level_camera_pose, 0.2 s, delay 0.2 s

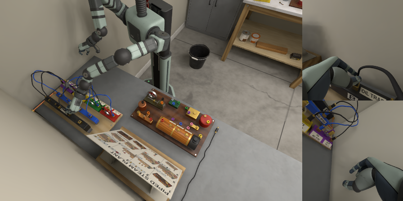R -546 836 931, -32 93 17, -93 -27 -26, 14, tips 12 21 105, 13 58 105, 6 36 62, -8 34 56. L -545 836 440, -79 59 -17, -21 0 98, 0, tips 16 -29 104, 14 -43 105, 5 -37 53, -8 -35 48. Base. Camera 994, -4 86 52, 100 5 0
R364709483468593517407473474014t500500500i500500500m500500500r500500500 L364709360421559483479500598000t500500500i500500500m500500500r500500500 B500500500

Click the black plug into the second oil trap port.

R363709482468593517407474473014m500501500r500499500 L364709360423562484480499598000t500481493i504518491m500499499r500499499
